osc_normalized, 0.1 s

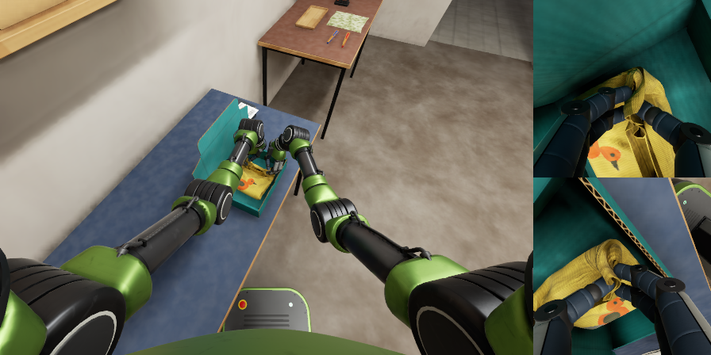R 640 -16 67, -30 24 -92, -85 -51 15, 0, tips 0 -16 144, 12 0 146, -12 -2 145. L 694 98 66, -5 43 -90, 48 -78 -40, 0, tips 0 18 143, 12 2 146, -12 3 144. Base. Head 0 58. Camera 105 0 880, 53 0 -85, 0 -100 0

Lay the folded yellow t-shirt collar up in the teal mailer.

[0.010, -0.003, 0.000, 0.000, 0.000, 0.000, 1.00, 0.000, 0.000, 0.000, 0.000, 0.000, 0.000, 0.000, 0.000, 0.000, 0.011, -0.005, 0.000, -0.001, -0.006, -0.007, 1.00, 0.000, 0.000, 0.000, 0.000, 0.000, 0.000, 0.000, 0.000, 0.000, 0.000, 0.000, 0.000, 0.000, 0.000]
